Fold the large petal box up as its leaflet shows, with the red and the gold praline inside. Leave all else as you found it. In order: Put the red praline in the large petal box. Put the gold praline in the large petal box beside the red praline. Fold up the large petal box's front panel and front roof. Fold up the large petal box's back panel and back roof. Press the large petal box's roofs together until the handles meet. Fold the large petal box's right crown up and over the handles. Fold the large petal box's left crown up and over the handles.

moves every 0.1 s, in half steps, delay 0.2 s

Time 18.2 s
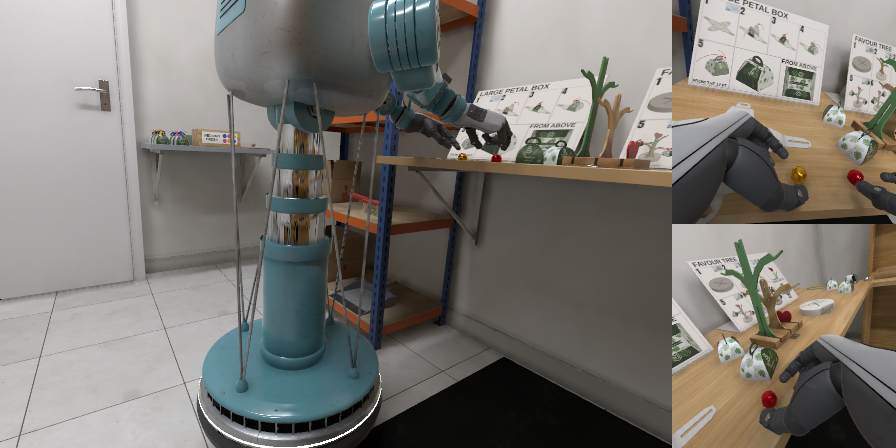C512 R597492457549559564578503437026t516519624i515575626m506544574e525458377 L583492485556559442430497429026t515482624i515425625m506456574e467463503

R510516512 L512516490e518498505
R506510508 L507512493
hold
hold
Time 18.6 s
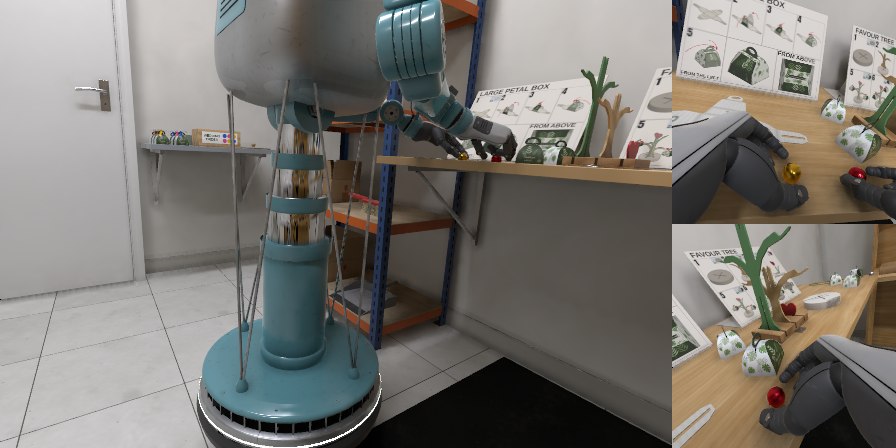C512 R601496460550559564578503437026t516519624i515575626m506544574e527459380 L587496483557559442430497429026t515482624i515425625m506456574e471462504

R500502500
hold
Rt499505500i499495500 Lt500495500i500504500
Rt499510500i499489500 Lt500490500i500509500
Rt500512500i500487500 Lt500488500i500511500
Rt500502499i500496499 Lt500490500i500511500
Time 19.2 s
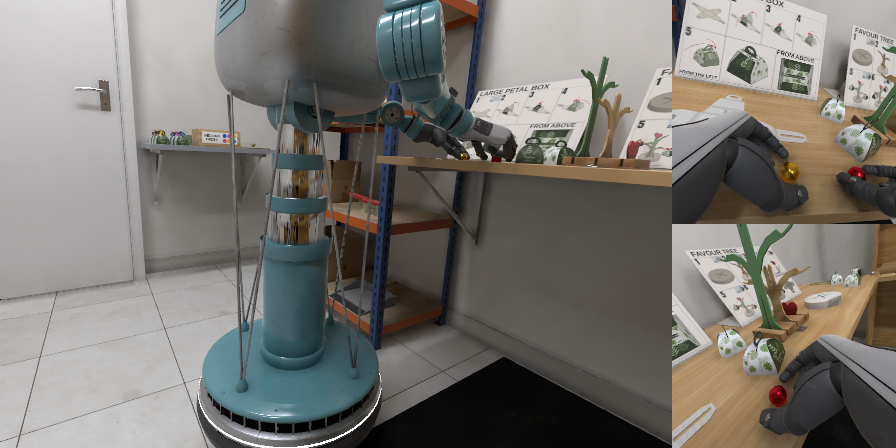C512 R601496460550559564578503437023t515521625i515575626m506544574e527459381 L587496483557559442430498429023t515480624i515426625m506456574e471462504

Rt501505499i501494498m500500498 Lt500497499i500504499m500500499
Rt500504499i500495499m500500497 Lt500497499i500504499m500500497
Rm500500497 Lt500496499i500505499
Rm500500497 Lm500500497
